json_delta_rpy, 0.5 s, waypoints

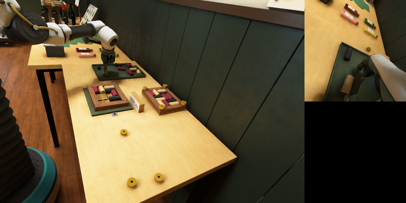R 538 -332 48, 0 0 -100, 83 56 0, 38, tips 15 10 124, 15 83 126, 6 44 74, -10 40 66, -21 39 60. Base. Camera -217 -865 430, 81 24 -53, 37 -92 15

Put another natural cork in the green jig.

{"arm": {"position": {"x": -0.7, "y": -0.4, "z": -11.8}, "rotation": {"roll": -0.2, "pitch": 0.1, "yaw": 0.0}, "grip": 0.31, "thumb": {"thumb_x": 0.0, "thumb_y": 8.0, "thumb_z": 0.0}, "index": {"index_x": 0.0, "index_y": -8.5, "index_z": 0.0}, "middle": {"middle_x": 0.0, "middle_y": 0.0, "middle_z": 0.1}, "little": {"little_x": 0.3, "little_y": 0.0, "little_z": 0.1}}, "base": {"forward": 0.1, "left": 0.1, "turn_left": 0.0}}
